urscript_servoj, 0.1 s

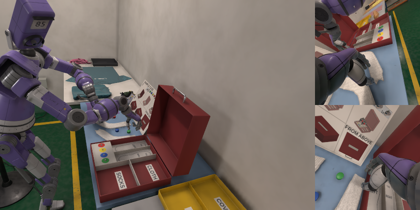R joints 65 20 -50 75 24 -73 44, 605 -114 87, -8 0 -100, 99 -7 -8, 36, tips 15 22 124, 24 73 126, 7 72 126, -10 40 66. L joints 73 43 -87 118 40 -49 29, 391 19 86, 2 -2 -100, -58 81 -2, 36, tips 15 -21 125, 24 -72 125, 7 -73 125, -10 -40 66. Torso joints 493. Base. Camera 351 -1182 806, 32 84 -44, 95 -31 10
servoj([1.1330, 0.3578, -0.8748, 1.3118, 0.4193, -1.2690, 0.7593]) # right
rq_move(160) # right
set_thumb([0.015, 0.022, 0.124]) # right
set_index([0.024, 0.073, 0.126]) # right
set_middle([0.007, 0.072, 0.126]) # right
set_ring([-0.010, 0.040, 0.066]) # right
servoj([1.2750, 0.7539, -1.5190, 2.0543, 0.7066, -0.8481, 0.5039]) # left
rq_move(159) # left
set_thumb([0.015, -0.021, 0.125]) # left
set_index([0.024, -0.072, 0.125]) # left
set_middle([0.007, -0.073, 0.125]) # left
set_ring([-0.010, -0.040, 0.066]) # left
set_torso([0.493])
set_base([0.000, 0.000, 0.0000])

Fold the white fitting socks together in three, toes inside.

servoj([1.1333, 0.3476, -0.8769, 1.2882, 0.4130, -1.2496, 0.7579]) # right
set_thumb([0.015, 0.021, 0.124]) # right
set_middle([0.007, 0.072, 0.125]) # right
set_ring([-0.010, 0.041, 0.066]) # right
servoj([1.2740, 0.7559, -1.5235, 2.0496, 0.7114, -0.8376, 0.4912]) # left
set_index([0.024, -0.072, 0.126]) # left
set_middle([0.007, -0.072, 0.126]) # left
set_ring([-0.011, -0.040, 0.066]) # left
set_base([0.000, 0.000, 0.0002])
